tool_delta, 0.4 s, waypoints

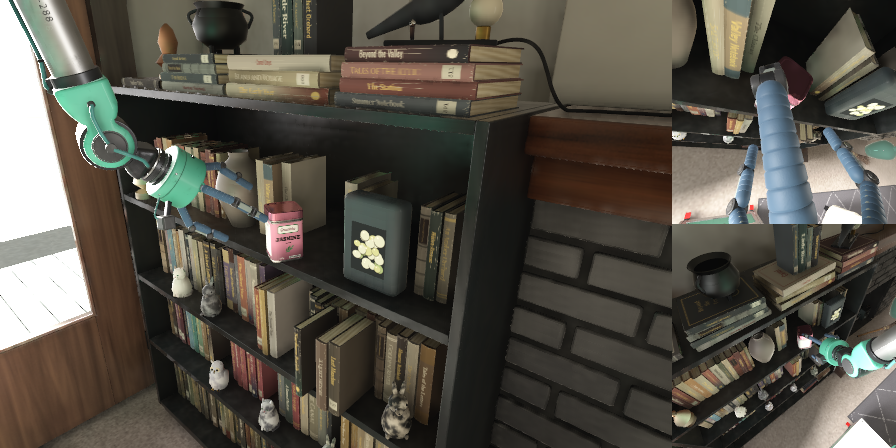R -183 299 832, 64 60 48, 66 -75 5, 126. Camera 715, 0 36 93, 100 -1 0

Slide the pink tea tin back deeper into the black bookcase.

R489503502492526519500
